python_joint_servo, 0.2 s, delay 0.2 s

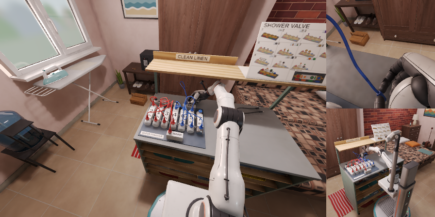R joints 5 63 44 19 76 -29, 825 132 880, -37 61 -70, 92 14 -37, 0, tips 24 50 154, 26 80 156, 9 62 97, -14 57 87, -30 57 78. Torso joints 470. Base. Head 14 43. Camera 23 176 1541, 71 17 -69, 23 -97 0
arm.servo_j([0.081, 1.102, 0.769, 0.340, 1.330, -0.514])
arm.gripper.move(0.000)
arm.move_thumb(0.024, 0.050, 0.154)
arm.move_index(0.026, 0.080, 0.156)
arm.move_middle(0.009, 0.062, 0.097)
arm.move_ring(-0.014, 0.057, 0.087)
arm.move_little(-0.030, 0.057, 0.078)
torso.move(0.470)
base.move(0.000, 0.000, 0.000)
head.move(0.236, 0.757)

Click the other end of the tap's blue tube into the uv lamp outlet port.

arm.servo_j([0.093, 1.097, 0.775, 0.359, 1.333, -0.531])
arm.move_thumb(0.027, 0.071, 0.144)
arm.move_index(0.029, 0.061, 0.145)
arm.move_middle(0.009, 0.062, 0.092)
arm.move_ring(-0.014, 0.058, 0.082)
arm.move_little(-0.030, 0.059, 0.074)
